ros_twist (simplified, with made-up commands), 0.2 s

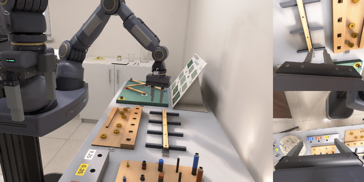R 268 -421 255, 0 0 -100, 0 100 0, 110. L 527 116 91, 0 0 -100, -98 20 0, 32. Base. Camera 543 -799 430, -12 94 -31, 99 14 4

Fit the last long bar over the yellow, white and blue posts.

right_twist: {linear: {x: 0.000, y: 0.000, z: 0.000}, angular: {x: 0.00, y: 0.00, z: 0.00}}
right_gripper: {position: 0.110}
left_twist: {linear: {x: 0.086, y: -0.227, z: -0.001}, angular: {x: -0.02, y: -0.03, z: 0.36}}
left_gripper: {position: 0.032}
cmd_vel: {linear: {x: 0.000, y: 0.000}, angular: {z: 0.00}}
